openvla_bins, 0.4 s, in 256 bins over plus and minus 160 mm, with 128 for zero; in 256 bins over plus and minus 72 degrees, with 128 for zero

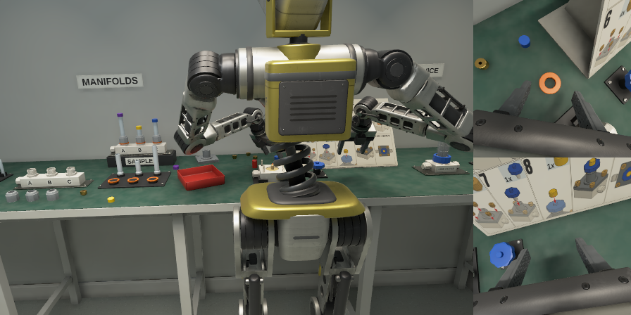R 434 -27 1193, 3 66 75, 100 -3 -2, 76. L 153 -17 1316, 44 68 58, 65 21 -73, 69. Base. Camera 451, -3 -95 -30

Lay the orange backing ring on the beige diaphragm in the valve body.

128 128 128 128 128 128 177 131 132 133 128 127 128 160 128 128 128
